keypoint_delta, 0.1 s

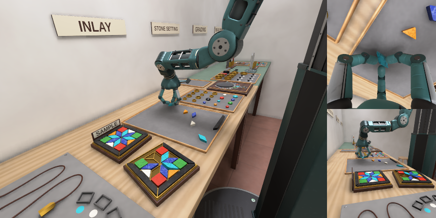R 26 321 767, 0 100 1, -42 1 -91, 20, tips 0 -18 136, 17 10 137, -14 8 136. Base. Camera 352, -2 41 91, 100 5 0

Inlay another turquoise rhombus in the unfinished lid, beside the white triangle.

R491491444495500488508500514t500503498i491495494m507497496 B500500500
